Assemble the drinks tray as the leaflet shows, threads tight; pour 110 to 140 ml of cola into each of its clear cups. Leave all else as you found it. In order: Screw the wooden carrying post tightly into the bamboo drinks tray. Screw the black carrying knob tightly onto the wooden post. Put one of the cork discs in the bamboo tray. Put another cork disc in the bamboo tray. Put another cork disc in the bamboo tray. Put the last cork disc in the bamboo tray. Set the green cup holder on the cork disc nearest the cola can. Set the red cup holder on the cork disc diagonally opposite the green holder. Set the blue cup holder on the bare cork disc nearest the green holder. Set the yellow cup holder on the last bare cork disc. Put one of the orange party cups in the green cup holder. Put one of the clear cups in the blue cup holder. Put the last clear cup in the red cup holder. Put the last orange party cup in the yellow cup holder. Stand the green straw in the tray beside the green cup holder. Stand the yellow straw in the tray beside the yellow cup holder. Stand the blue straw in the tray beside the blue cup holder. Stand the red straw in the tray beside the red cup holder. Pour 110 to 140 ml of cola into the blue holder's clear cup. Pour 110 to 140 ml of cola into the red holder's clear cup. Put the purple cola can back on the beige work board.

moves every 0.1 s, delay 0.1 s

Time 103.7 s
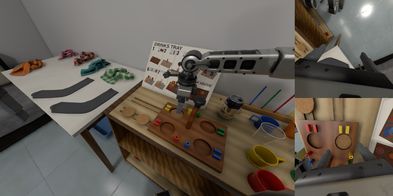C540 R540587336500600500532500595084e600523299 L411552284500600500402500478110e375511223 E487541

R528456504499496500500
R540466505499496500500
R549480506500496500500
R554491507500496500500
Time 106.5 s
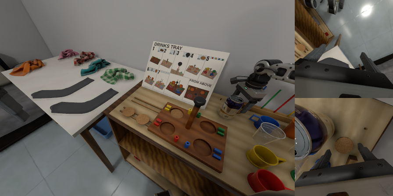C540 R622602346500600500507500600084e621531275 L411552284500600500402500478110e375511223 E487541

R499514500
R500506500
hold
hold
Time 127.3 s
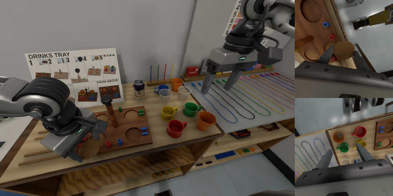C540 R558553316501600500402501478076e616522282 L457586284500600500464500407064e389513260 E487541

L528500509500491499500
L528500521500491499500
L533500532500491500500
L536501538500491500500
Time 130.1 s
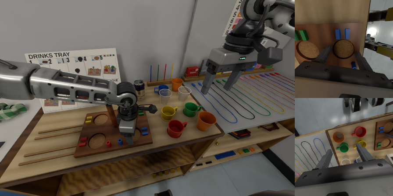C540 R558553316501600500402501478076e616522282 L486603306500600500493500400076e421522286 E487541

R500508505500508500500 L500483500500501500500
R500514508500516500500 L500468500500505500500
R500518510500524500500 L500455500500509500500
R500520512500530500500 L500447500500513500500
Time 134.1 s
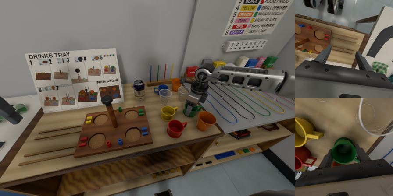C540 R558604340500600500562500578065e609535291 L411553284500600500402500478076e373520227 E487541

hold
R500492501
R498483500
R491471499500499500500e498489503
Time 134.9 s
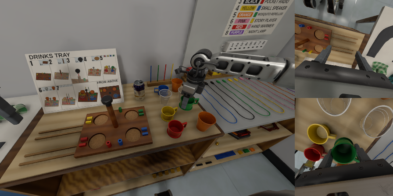C540 R547589340500600500561500579065e606530295 L411553284500600500402500478076e373521227 E487541

R442498494500498500500
R441500494
R441500494500498501500
R442500494
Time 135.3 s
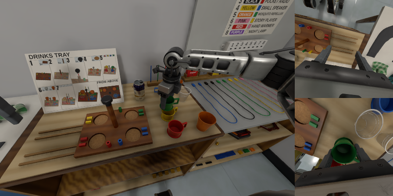C540 R522588337501600499560500580065e589530306 L411553284500600500402500478076e373521227 E487541

R442500494
R441500495500498500500e447498513
R442500495e448497508
R450503495 Le500498498
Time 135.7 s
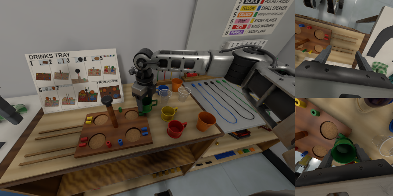C540 R496588335501600499557501582065e567530314 L411553284500600500402500478076e373521227 E487541

R461507496501499501500
R477511498
R491515499
R497509500
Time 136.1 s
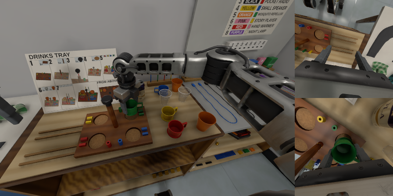C540 R481592333500600500557500582065e551531315 L411553284500600500402500478076e373520227 E487541

hold
hold
R501500500
hold
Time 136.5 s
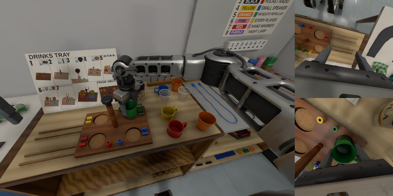C540 R481593333500600500557500582065e551532315 L411553284500600500402500478076e373520227 E487541

hold
hold
R501506501
R501512501500499499500
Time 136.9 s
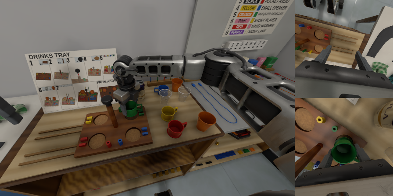C540 R481594333500600500557500582065e551532315 L411553284500600500402500478076e373520227 E487541

R501514501
R500512500
R500510500
R500508500
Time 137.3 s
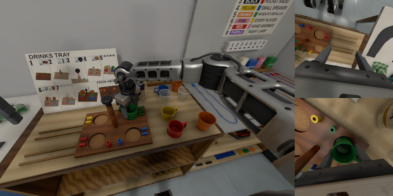C540 R481599333500600500556500583065e550534314 L411553284500600500402500478076e373520227 E487541

hold
R500501500
hold
hold
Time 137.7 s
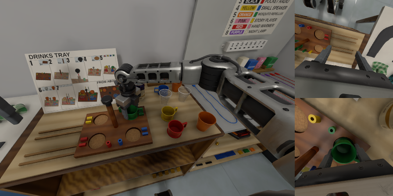C540 R481601334500600500556500583065e550536314 L411553284500600500402500478076e373520227 E487541

R500500500500500500510
hold
hold
hold
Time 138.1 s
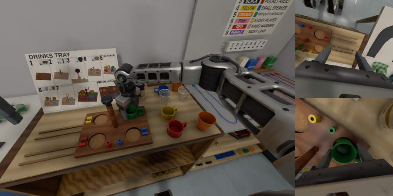C540 R481601334500600500556500583075e550536314 L411553284500600500402500478076e373520227 E487541

hold
hold
R500493500
R500485500500500500507
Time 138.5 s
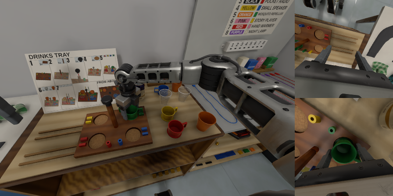C540 R481601333500600500556500583075e550536314 L411553284500600500402500478076e373520227 E487541

R501475500
R504469499
R513474495500499500500
R523484490500498500500
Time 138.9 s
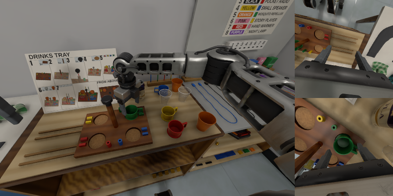C540 R483590333500600500556500583082e552531315 L411553284500600500402500478076e373520227 E487541

R535495485500496500500
R543503482500496500500
R548507480500496500500
R550508479499495500500
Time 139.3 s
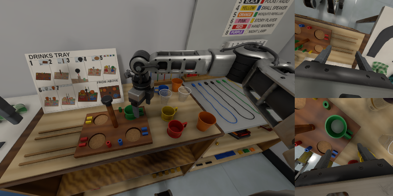C540 R499588326500600501551499586082e567528314 L411553284500600500402500478076e373520227 E487541

R551509479499495499500
R550509479499495499500
R547508480499496500500
R542507482499497500500
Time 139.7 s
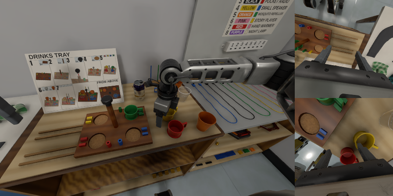C540 R521591317500600501545500589082e589530306 L411553284500600500402500478076e373520227 E487541

R530505487500498499500
R519503493500499499500
R509502496
hold
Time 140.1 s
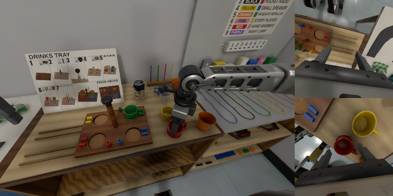C540 R532593312500600501543500590082e602531298 L411553284500600500402500478076e373520227 E487541

R500500500
hold
hold
R499505500500499500500
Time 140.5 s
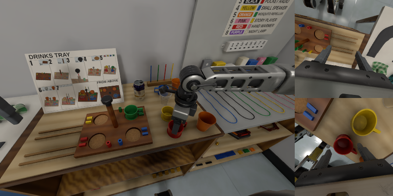C540 R533593312500600500543500590082e603531297 L411553284500600500402500478076e373520227 E487541

R499511500
R499518499
R499522499
R500519500
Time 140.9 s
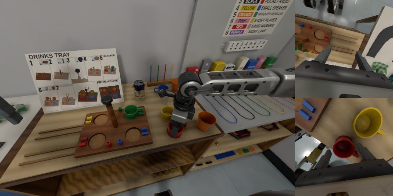C540 R532599312500600500542500591082e602533298 L411553284500600500402500478076e373520227 E487541

R500512500
R500506500
hold
hold
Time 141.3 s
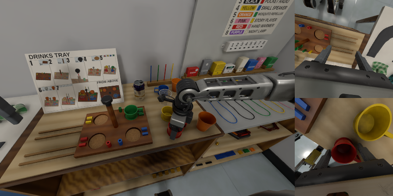C540 R532604312500600500542500591082e602536298 L411553284500600500402500478076e373520227 E487541

R500499500500500500474
hold
R500500500
hold
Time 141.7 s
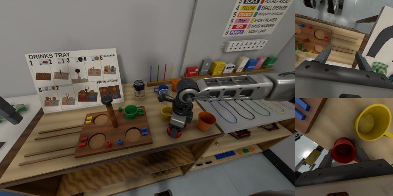C540 R532604312500600500542500591065e602536298 L411553284500600500402500478076e373520227 E487541

hold
hold
R500493500500498500500
R500484500500496500500
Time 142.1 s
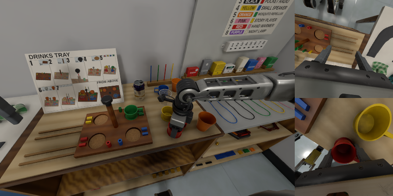C540 R532603312500600500541500591065e602536298 L411553284500600500402500478076e373520227 E487541

R500471500500490500500
R498460500500483500500e501480500 Le500501500
R493453497500474500500
R485450494499467500500
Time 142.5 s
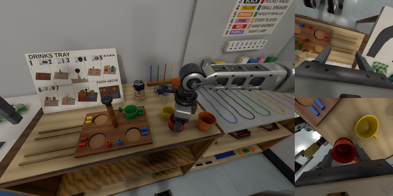C540 R532589312500600501522499597065e602530297 L411553284500600500402500478076e373520227 E487541

R474458490499464500500
R465470487500463500500
R459482485500462500500
R457491485500462500500e457490520
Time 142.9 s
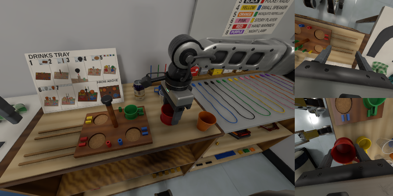C540 R519572307500600500468500595065e593522303 L411552284500600500402500478076e373520227 E487541

R457498486500462500500
R457500487500462500500
R457500489500462501500
R458500491500461501500
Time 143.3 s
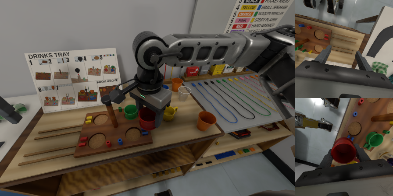C540 R500571301501600500421500561065e574520311 L411552284500600500402500478076e373520227 E487541

R458500493500461500500
R456500496500462500500
R455500498500462501500
R454501499500462501500
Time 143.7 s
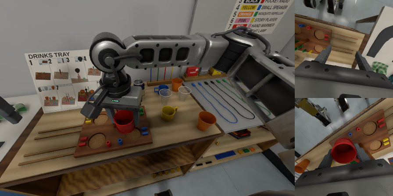C540 R481571298501600500400501506065e553521314 L411552284500600500402500478076e373520227 E487541

R453503501500462501500
R452508503500462501500
R454520503500463501500
R460531503501465501500
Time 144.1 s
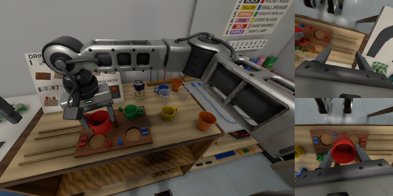C540 R460574299500600499413500451065e534523311 L411552284500600500402500478076e373520227 E487541

R473538502501471501500
R485539502501477501500
R494531502500485500500
R498519501500492500500
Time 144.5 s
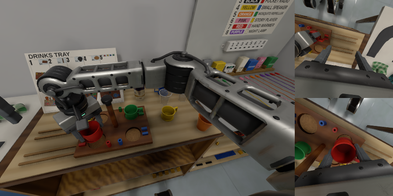C540 R450590299500600500440500420065e522531307 L411552284500600500402500478076e373520227 E487541

R500509500
R501503500500499500500
hold
hold
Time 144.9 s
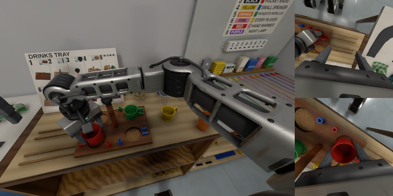C540 R450593300500600500444500417065e521534307 L411552284500600500402500478076e373520227 E487541

hold
R499506500
R499512501500499500500
R499514500
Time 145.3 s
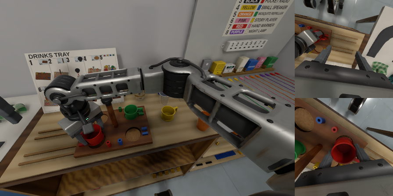C540 R449595300500600500444500417065e521535307 L411552284500600500402500478076e373520227 E487541

R500512500
R500510500
R500507500
R500504500
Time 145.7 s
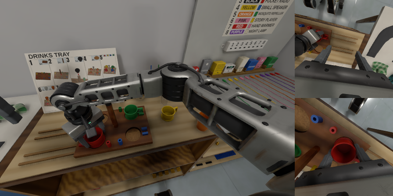C540 R449600300500600500445500417065e521537306 L411552284500600500402500478076e373520227 E487541

hold
hold
R500500500500500500510
hold
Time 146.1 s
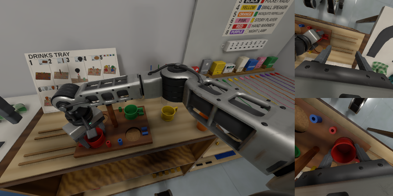C540 R449600300500600500445500417065e521538306 L411552284500600500402500478076e373520227 E487541

hold
hold
hold
hold
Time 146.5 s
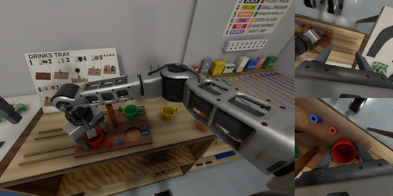C540 R449600300500600500445500417075e521538306 L411552284500600500402500478076e373520227 E487541

R500493500
R500484500500500500507
R500469500500502500500
R500457500500504501500
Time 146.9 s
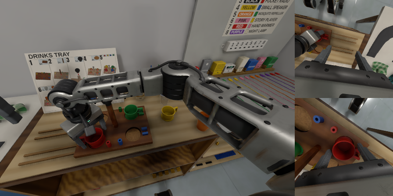C540 R449596300500600500444500417082e521536306 L411552284500600500402500478076e373520227 E487541

R500449500500506501500
R500445501500508501500
R502443502501510501500
R505444506501511501500
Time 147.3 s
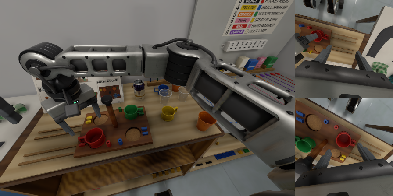C540 R449573300498600500436499423082e522525307 L411552284500600500402500478076e373520227 E487541

R512449514501512501500
R520457523501513501500
R529470532501514501500
R535482538502514501500
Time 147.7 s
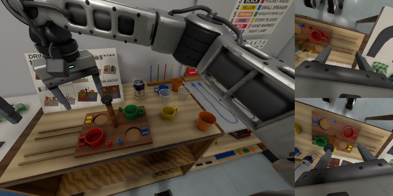C540 R456552308497600503423499437082e527513307 L411552284500600500402500478076e373520227 E487541

R538492542502514500500
R539498543502515501500
R539501543502516501500
R539501542502516500500
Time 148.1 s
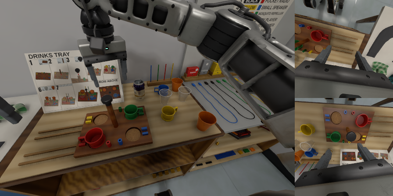C540 R473548326496600506410499456082e542512311 L411552284500600500402500478076e373520227 E487541

R539500542502516500500
R539500543502517501500
R539500543503517500500
R539500542503516500500
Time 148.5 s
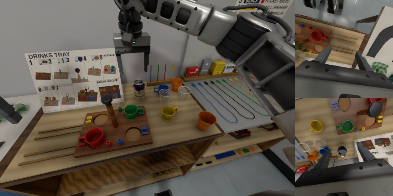C540 R490549345497599510402499480082e555513313 L411552284500600500402500478076e373520227 E487541

R539500542503516500500 L500500500
R539500543503516500500
R539501543502515500500
R539503542502515500500
